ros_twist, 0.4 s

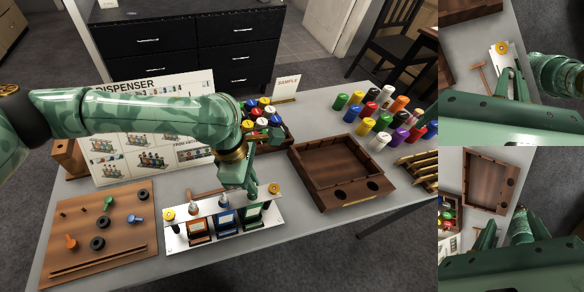R 415 -424 310, 1 1 -100, -71 -71 -1, 59. L 378 -78 170, -12 -41 -90, -96 27 0, 11. Base. Head 0 51. Camera 152 0 593, 63 0 -78, 0 -100 0

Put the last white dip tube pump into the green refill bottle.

right_twist: {linear: {x: 0.000, y: 0.000, z: 0.000}, angular: {x: 0.00, y: 0.00, z: 0.00}}
right_gripper: {position: 0.059}
left_twist: {linear: {x: 0.000, y: 0.000, z: -0.033}, angular: {x: 0.00, y: 0.00, z: 0.01}}
left_gripper: {position: 0.000}
cmd_vel: {linear: {x: 0.000, y: 0.000}, angular: {z: 0.000}}
head: {pan: 0.00, tilt: 0.00}
